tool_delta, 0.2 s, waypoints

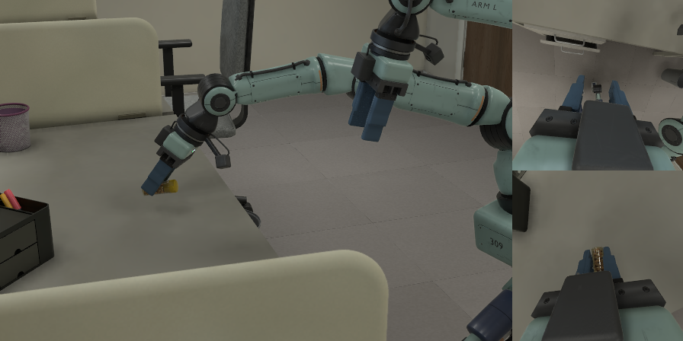R -211 631 1541, -59 81 0, 20 15 97, 23. L 167 433 1295, -26 96 3, -26 -10 96, 48. Camera 685, -1 36 93, 100 1 0

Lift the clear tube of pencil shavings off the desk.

R481485480501484519490 L519515522492514515500
